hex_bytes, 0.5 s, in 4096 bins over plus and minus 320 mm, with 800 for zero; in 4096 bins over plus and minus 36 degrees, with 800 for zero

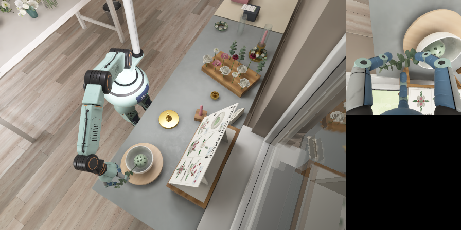R -336 1058 256, 28 96 -2, 67 -18 72, 57, tips 0 -36 147, 32 18 146, -32 18 147. Base. Camera 1236, -6 87 50, 100 7 0

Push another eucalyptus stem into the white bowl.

7AD81B7198008008009878007F9800800800800800800800800800800
